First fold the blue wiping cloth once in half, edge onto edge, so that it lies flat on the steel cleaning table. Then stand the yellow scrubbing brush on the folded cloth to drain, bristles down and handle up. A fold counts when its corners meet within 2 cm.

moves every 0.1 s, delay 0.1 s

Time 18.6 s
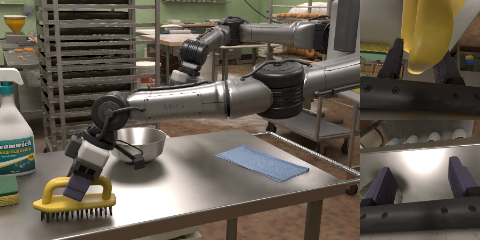C515 R500582590476597491590526535080e548525667 L447591449454588491520500402048e549540461

L500500500500500500460
L500500500500500500460
L500500500500500500464
hold
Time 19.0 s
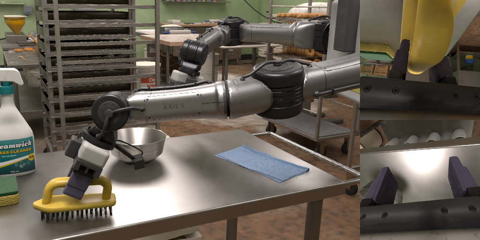C515 R500582590476597491590526535080e548525667 L447591449454588490520500402028e549540461

hold
hold
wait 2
L502492501
L504483503
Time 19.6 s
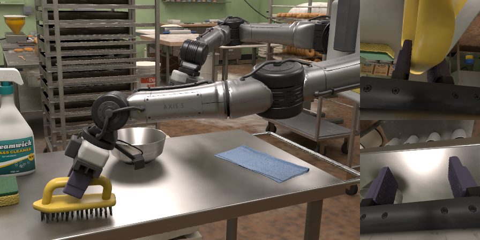C515 R500582591476597491590526535080e548525667 L447591449454588490520500402026e549540461

L511472507500502500500
L519468514500504500500e519483458
L531477522500509500500e526487452
L541491529500513500500e529495454
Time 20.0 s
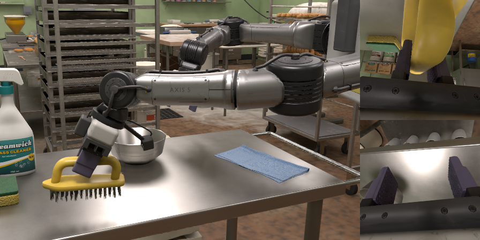C515 R500582590476597491590526535080e548525667 L453580454454588492517500401026e554535448

L549500534501515500500e530501458
L551501537501516500500e528500465
L552501538500517499500
L552501538500517499500
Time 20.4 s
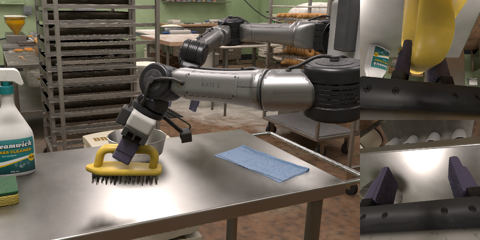C515 R500582590476597491590526535080e548525667 L473579468452588502495500400026e566534431

L551501537500516499500
L552501538501517500500
L552500538501517500500e515500487
L552501537500517499500e511497490
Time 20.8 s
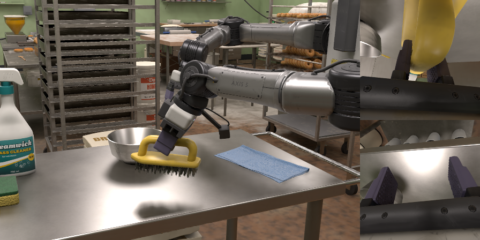C515 R500582591476597491590526535080e548525667 L494579483454588513472500404026e575535423

L552501537500517499500
L552501538500517500500
L552500538500516500500
L552501538500516499500
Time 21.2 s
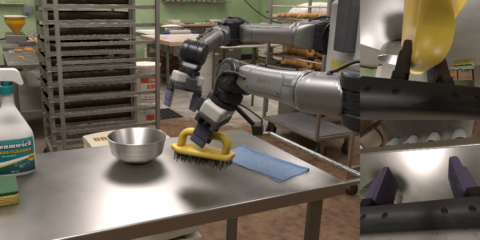C515 R500582590476597491590526535080e548525667 L516579499459588523450499413026e579535420

L552501538501517499500e496502504
L553500538501517500500e493501506
L553501538500517500500
L552503537500516500500
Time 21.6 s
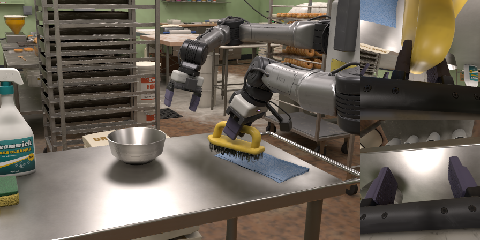C515 R500582590476597491590526535080e548525667 L537579514465588532432499427026e577536421

L542513530500513499500
L528525520500508499500
L516527511
L508521506
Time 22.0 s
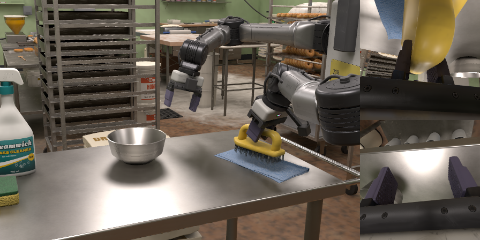C515 R500582591476597491590526535080e548525667 L553587525471588537421500438026e572542426

L503511502
L501504500
hold
L500501500
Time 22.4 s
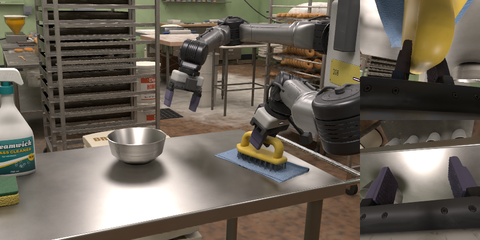C515 R500582590476597491590526535080e548525667 L554590526471588537421500438026e572546428

L500501500500500500524
hold
hold
hold
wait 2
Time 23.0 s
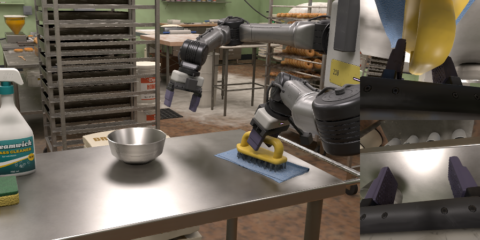C515 R500582590476597491590526535080e548525667 L554591526471588537421500438046e572547428

hold
L500494500499500499500
L500486499497500498500
L499471498493500495500e485470507
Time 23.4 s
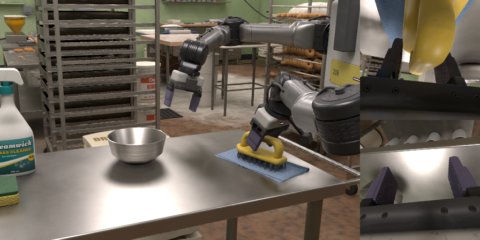C515 R500582590476597491590526535080e548525667 L554590526471589536421500438050e572546428

L498456496489501492508
L493447492487501490500
L488447487488500490510
L489456487490500492500
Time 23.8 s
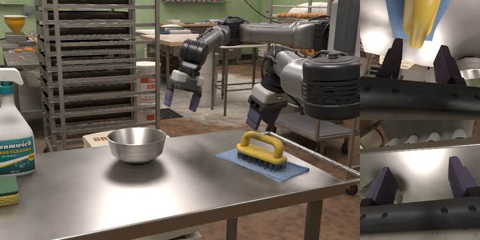C515 R500582591476597491590526535080e548525667 L553574524481595524421499439051e566531432

L492470491493500495500
L496485496496500497500
L498494499
hold
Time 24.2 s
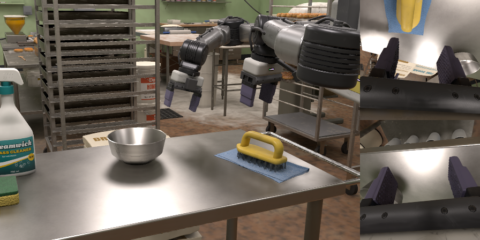C515 R500582590476597491590526535080e548525667 L549560520489598514421500439060e564520433

hold
hold
L500501500
hold
hold
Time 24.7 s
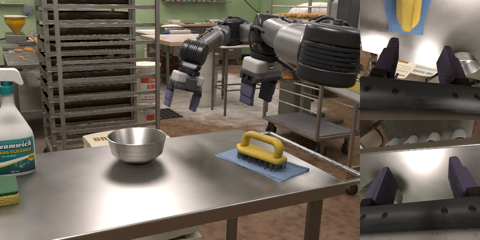C515 R500582590476597491590526535080e548525667 L549560520489598514421500439060e564520433

hold
hold
hold
hold
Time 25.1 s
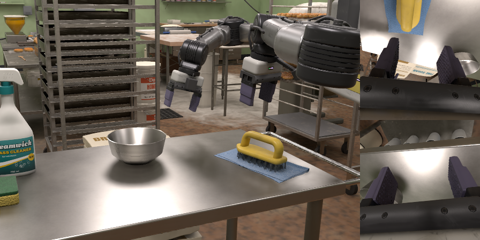C515 R500582590476597491590526535080e548525667 L549560520489598514421500439060e564520433

hold
hold
hold
hold
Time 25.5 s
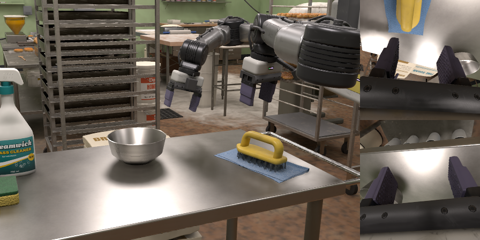C515 R500582590476597491590526535080e548525667 L549560520489598514421500439060e564520433

done
